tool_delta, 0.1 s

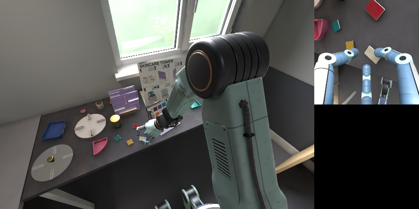R -78 627 373, -57 82 6, 81 58 -8, 36, tips 0 -26 147, 22 13 147, -22 13 147. Base. Camera 669, 0 71 71, 100 0 0

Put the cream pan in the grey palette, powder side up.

R500503513500500502498t500501500i498499500m502499500
